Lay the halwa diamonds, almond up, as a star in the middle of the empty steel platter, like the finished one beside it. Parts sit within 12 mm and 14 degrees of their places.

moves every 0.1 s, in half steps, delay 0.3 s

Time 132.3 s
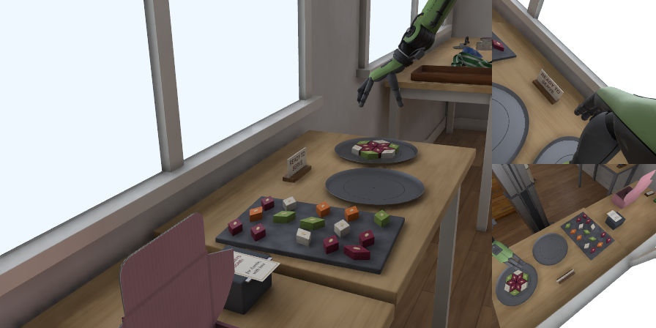C520 R599602658500600500403500523096t515488623i521606624m504606625r487607622e665494659

hold
Rm500498500
Ri498500500m500481499r500489501
Ri496500500m500456485r500458494
Ri495500500m502444462r502436467
Rm502457456r503448447
Ri498500500m502481468r502476456
Rm501495486r501496478
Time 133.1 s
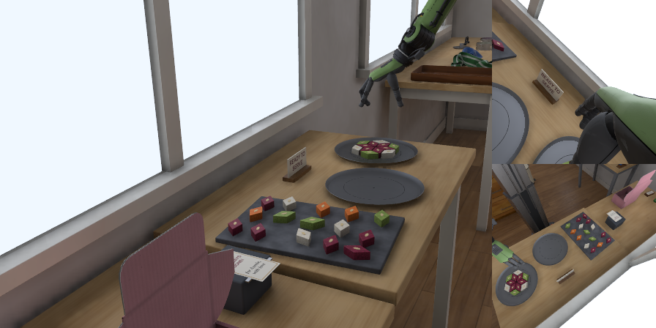C520 R599602658500600500403500523081t515488623i518606624m504563611r488565615e665494659

Rm500499493r500499493
Rm500500495r500500495
B500500502
B500500508
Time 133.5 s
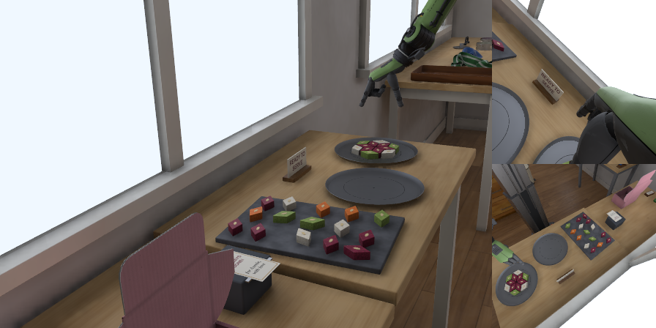C520 R599602658500600500403500523072t515488623i516605624m506543578r490540570e665494659

B500500517
B500500527
R496500498 B500500536
B500500544
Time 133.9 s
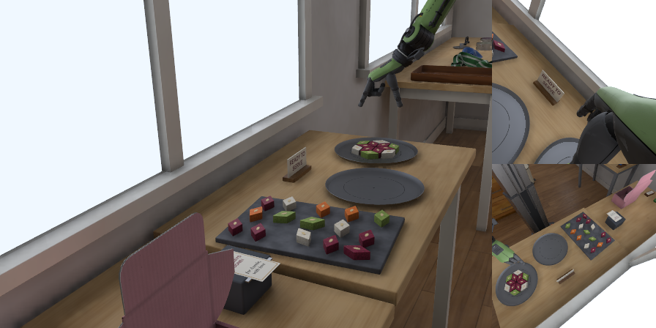C520 R596602657500600500402500521072t515488623i516605624m506544574r490540567e662494659

B500500551
R499498497 B500500558
B500500564
B500500570
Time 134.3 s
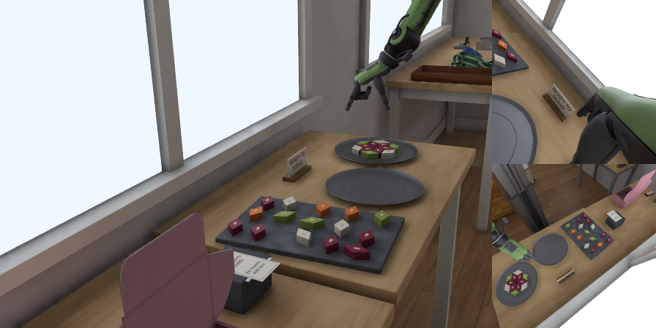C520 R584602647500600500401500511072t515488623i516605624m506544574r490540567e651494656

B500500575
R499500497 B500500579
B500500582
B500500585
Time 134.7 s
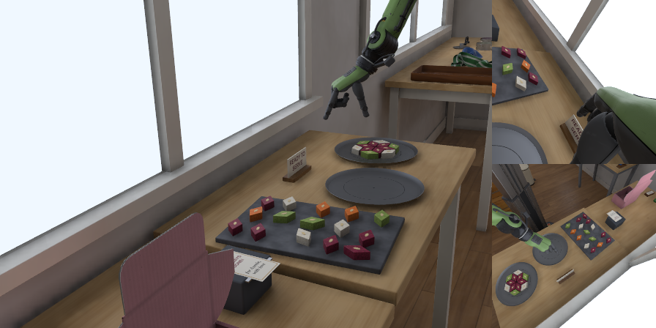C520 R561601622500600500401500489072t515488623i516605624m506544574r490540567e623494645

B500500587
B500500588
B500500587
B500500586
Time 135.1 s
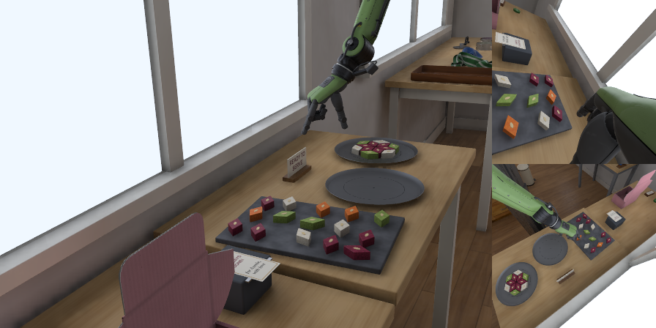C520 R545601594500600500405500469072t515488623i516605624m506544574r490540567e604493632

B500500584
B500500581
B500500577
B500500573
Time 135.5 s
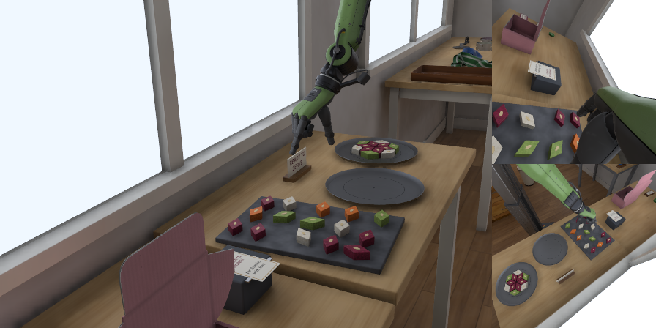C520 R534601557500600500416500446072t515488623i516605624m506544574r490540567e581493608

B500500566
B500500560
B500500553
B500500547
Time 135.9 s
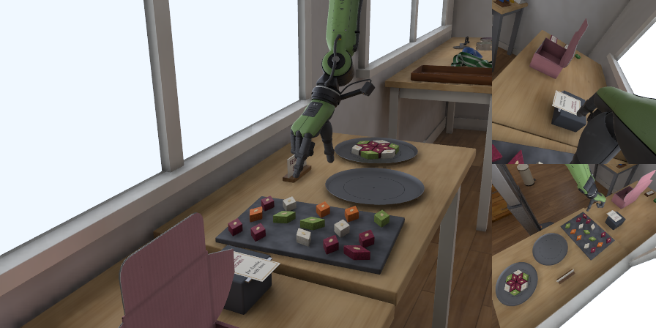C520 R532601520500600500431500427072t515488623i516605624m506544574r490540567e564493577

R499500502 B500500538
B500500530
B500500521
R501500503 B500500512
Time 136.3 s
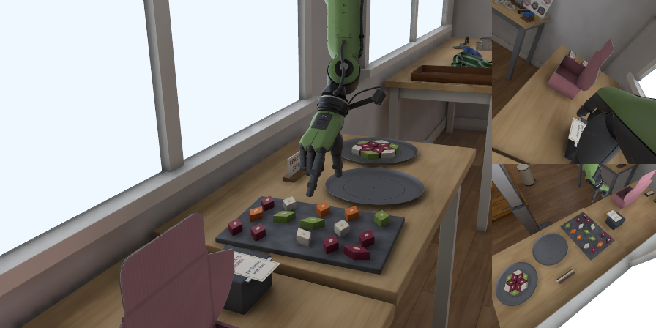C520 R534601501500600500441500419072t515488623i516605624m506544574r490540567e560493563

B502500504
B511500500
B525500499
B540500499
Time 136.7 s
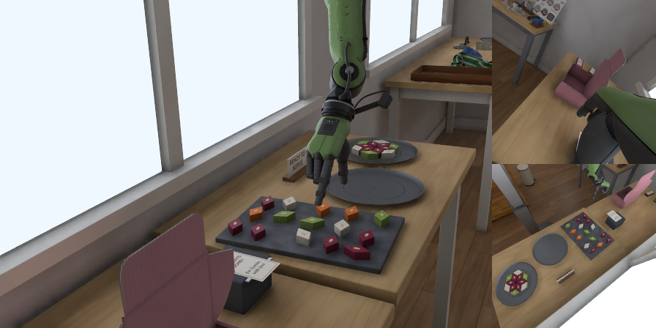C520 R536602493500600500445500416072t515488623i516605624m506544574r490540567e558494555

B551500499
B559500500
B563500500
B562500499
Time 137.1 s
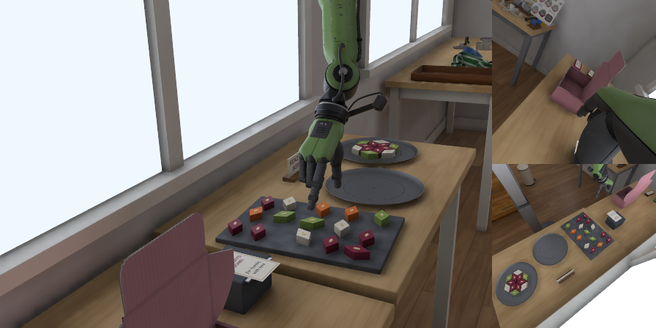C520 R528601482500600500445500416072t515488623i516605624m506544574r490540567e550494544

B557500499
B549500499
B538500500
B524500500
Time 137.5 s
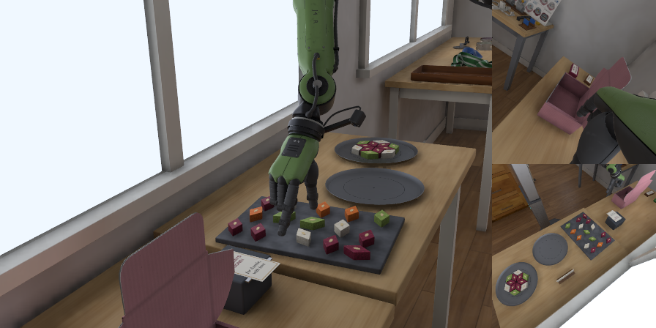C520 R514602460500600500445500416072t515488623i516605624m506544574r490540567e536494522

B509500499
B500500492
B498500480
R502498505 B500500466
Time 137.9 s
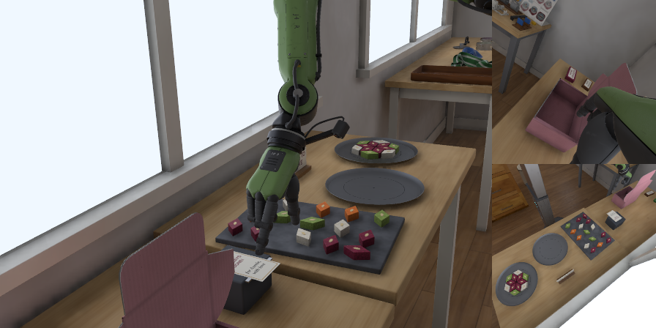C520 R507602450500600500445501416072t515488623i516605624m506544574r490540567e530494513

R497502501 B500500454
B500500443
R499500502 B500500434
B501500427
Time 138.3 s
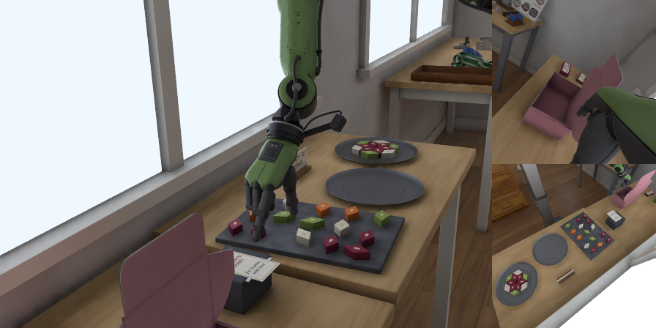C520 R506602464500600500438500421072t515488623i516605624m506544574r490540567e533494524

R503498504 B500500422
B500500420
B500500419
B500500421
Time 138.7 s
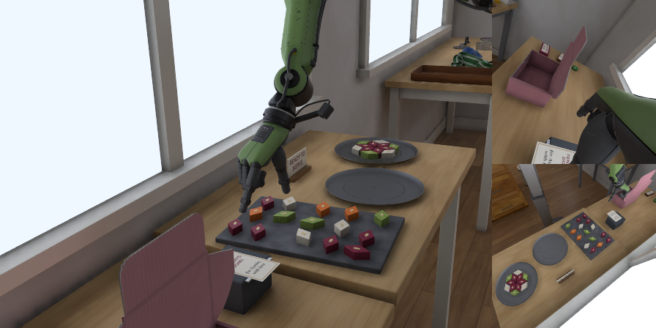C520 R503602492500600500425500433072t515488623i516605624m506544574r490540567e540494542

B500500424
B500500431
B500500439
B500500449
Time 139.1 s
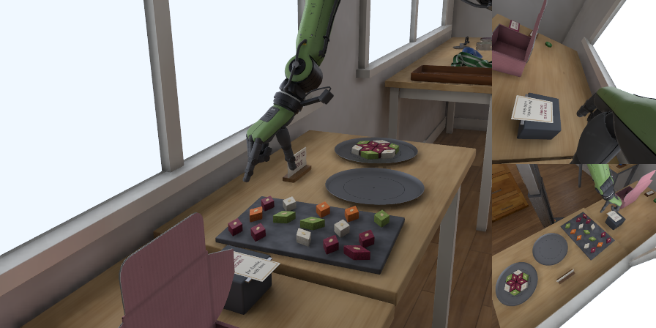C520 R509602531500600500411500455072t515488623i516605624m506544574r490540567e560494574

B500500460
R499500497 B500500473
B500500486
R498498495
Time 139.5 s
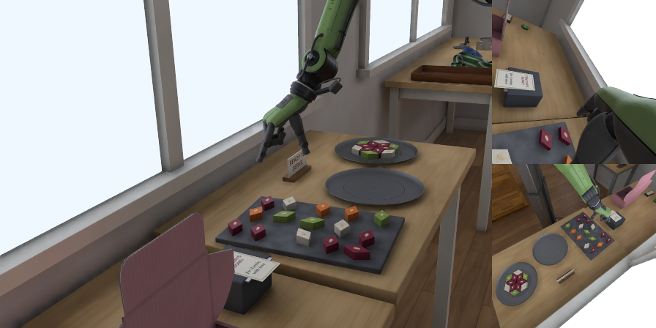C520 R517602551500600500405500468072t515488623i516605624m506544574r490540567e571494586

hold
R499500497
hold
hold
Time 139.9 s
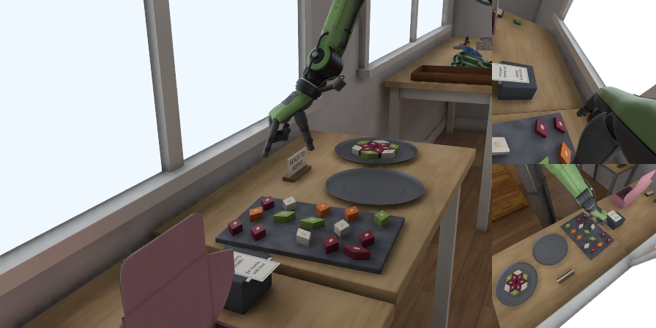C520 R519601556500600500404500471072t515488623i516605624m506544574r490540567e576494589

R501500503t500501500i500499500
R506500510497506505500t500509501i499491501
R511502519495510511500t500511501i499489501
R516504526493516514500t500515501i500484501
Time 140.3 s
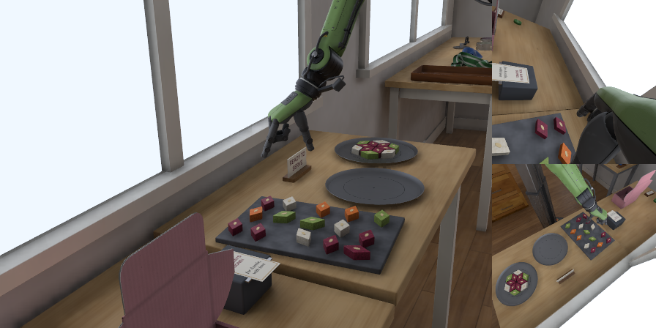C520 R519602556500600500404500471072t515488623i516605624m506544574r490540567e576494589

R516506530491518518500t500513500i500486500
R513510531491520518500t500513500i500487500
R509516531491522518500t500513500i500488500
R502518532494524517500t500505500i500496500m500500499r500500499
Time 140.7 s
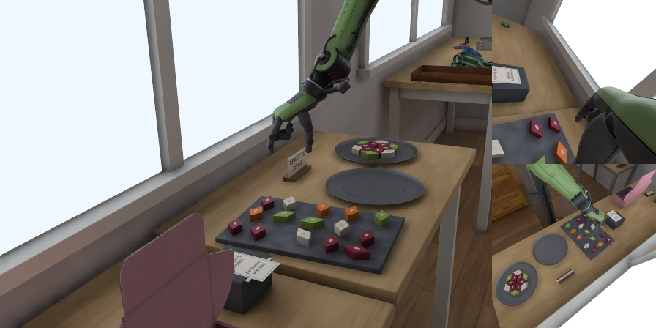C520 R521602560492600496403492479051t515501624i515591625m506544574r490540567e584500596

R495522533494526517500t500506500i500495500m500500497r500500497
R484522537496528518500t500503500m501500500r500500499
R474526539496530518500m500500501r500500501
R466528541496534516500t499500500
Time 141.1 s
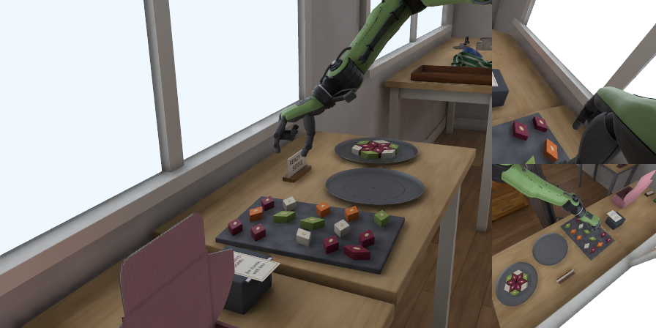C520 R521606567477597493403477498033t515514624i515579625m506544573r490540565e606523605

R458532539496536512500t500505499i500494499m500500499r500500499
R453534537496538509500t500502500i500498500m500499500r501500500
R448536532493538505500t501506500i501495500m500500498r500500498
R443538521490538502500t500499501i500503501m500500501r500500501
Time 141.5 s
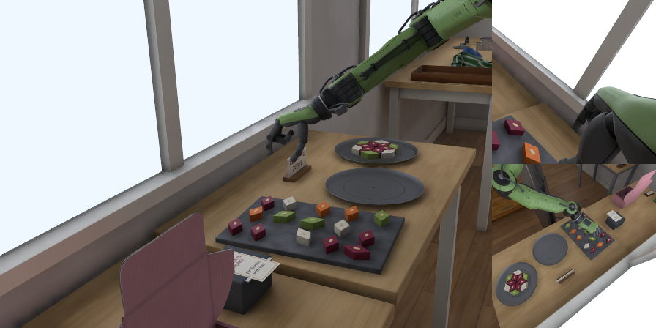C520 R516611575467594496407468518029t515516624i515576625m506544574r490540566e615540602

R441542506488536496500
R439546483487534491500t500497500
R441548462484528488500
R445550439480522486500
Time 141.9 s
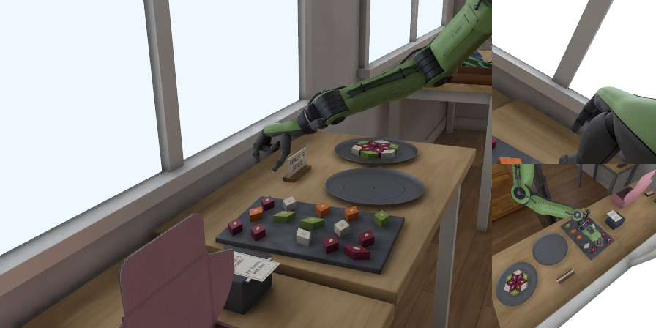C520 R505619581464593500416468544024t515520625i515573625m506543573r490540565e615562589

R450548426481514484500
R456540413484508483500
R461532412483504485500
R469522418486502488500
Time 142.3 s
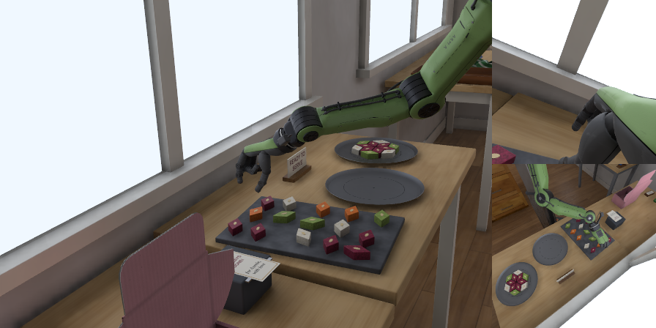C520 R494630571473596494424482562027t515518624i515576626m506543574r490540566e601576569

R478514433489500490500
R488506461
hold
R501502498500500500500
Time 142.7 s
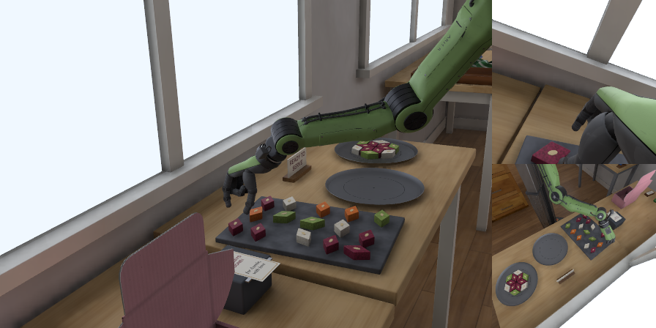C520 R487636553482597484424497565027t515517624i515576626m506543574r490540566e589578552

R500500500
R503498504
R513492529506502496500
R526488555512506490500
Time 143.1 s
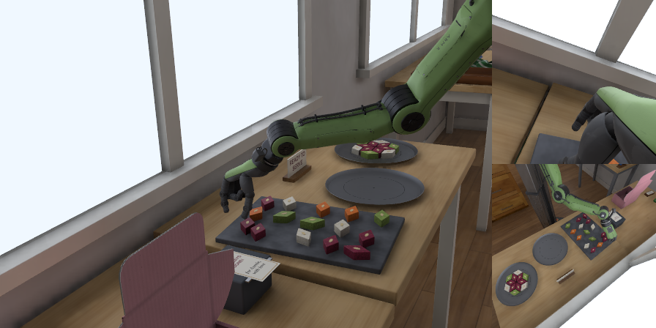C520 R486637549484597482424500565027t515517624i515576626m506543574r490540566e586578548

R541488579516510486500
R553492591518512482500
R559498597519512480500
R559502592518510482500
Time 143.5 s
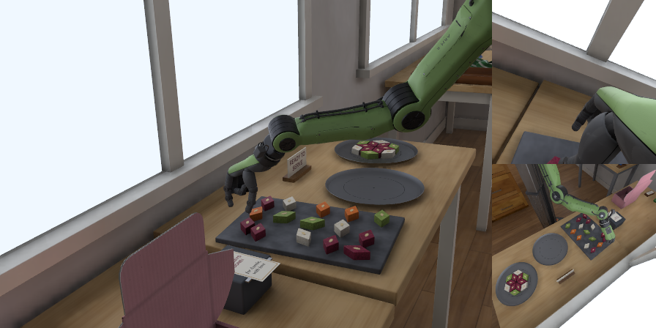C520 R490635557488599488426499567027t515517624i515576626m506543574r490540566e587578551

R555508579515510483500
R546512561512508486500
R528508534
hold
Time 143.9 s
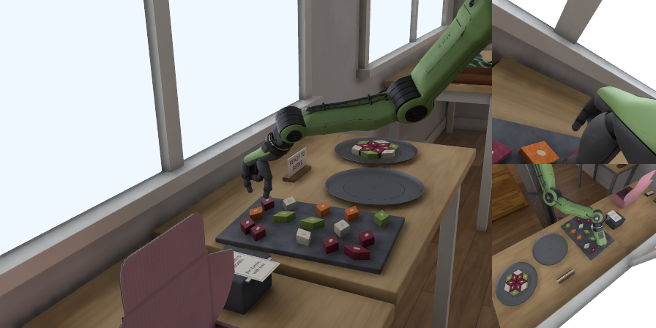C520 R502635577500600502432499573027t515517624i515576626m506543574r490540566e592576561

hold
R500498500
R499498502500500500500
hold
